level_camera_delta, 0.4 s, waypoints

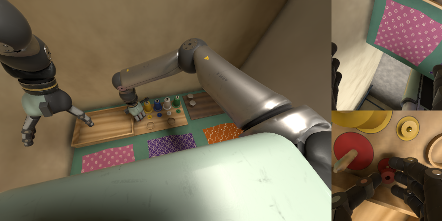R -176 637 327, 0 100 1, 67 1 -74, 16, tips 0 -16 144, 23 12 145, 0 18 147, -23 12 145. L -336 343 129, -22 91 -36, 82 37 43, 126, tips 0 76 145, 23 -74 147, 0 -74 147, -23 -74 147. Base. Head -12 60. Camera 1491, 0 87 50, 100 0 0

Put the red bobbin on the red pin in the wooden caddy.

R500507500500500500485t500505498i500500500m500491497r500501500 L500500500
